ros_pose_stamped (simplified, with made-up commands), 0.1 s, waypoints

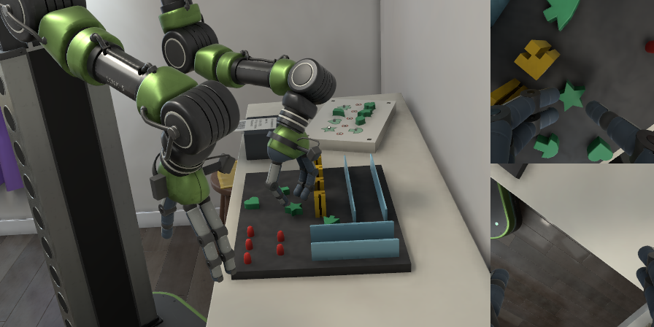R 667 -125 173, 0 0 -100, 100 0 0, 126, tips 0 -75 146, 12 74 147, -12 74 147. L 502 218 60, 0 0 -100, -9 -100 0, 26, tips 0 22 146, 12 -21 147, -12 -21 147. Base. Camera 1334 -499 656, -73 53 -42, 63 77 -11
right_pose: {position: {x: 0.6667, y: -0.1245, z: 0.1734}, orientation: {x: -0.707, y: -0.707, z: 0.002, w: 0.001}}
right_gripper: {position: 0.1261}
right_thumb: {thumb_x: 0.0000, thumb_y: -0.0748, thumb_z: 0.1456}
right_index: {index_x: 0.0115, index_y: 0.0736, index_z: 0.1467}
right_middle: {middle_x: -0.0115, middle_y: 0.0736, middle_z: 0.1467}
left_pose: {position: {x: 0.5021, y: 0.2180, z: 0.0604}, orientation: {x: -0.999, y: 0.043, z: -0.002, w: 0.002}}
left_gripper: {position: 0.0262}
left_thumb: {thumb_x: 0.0000, thumb_y: 0.0224, thumb_z: 0.1456}
left_index: {index_x: 0.0115, index_y: -0.0211, index_z: 0.1468}
left_middle: {middle_x: -0.0115, middle_y: -0.0207, middle_z: 0.1471}
base: {forward: 0.0000, left: 0.0000, turn_left: 0.000}

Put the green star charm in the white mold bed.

right_pose: {position: {x: 0.6669, y: -0.1245, z: 0.1733}, orientation: {x: -0.707, y: -0.707, z: 0.001, w: 0.001}}
left_pose: {position: {x: 0.5016, y: 0.2179, z: 0.0532}, orientation: {x: -0.999, y: 0.042, z: -0.004, w: -0.001}}
left_gripper: {position: 0.0255}
left_index: {index_x: 0.0115, index_y: -0.0207, index_z: 0.1470}
left_middle: {middle_x: -0.0115, middle_y: -0.0201, middle_z: 0.1464}
base: {forward: 0.0001, left: -0.0002, turn_left: 0.000}
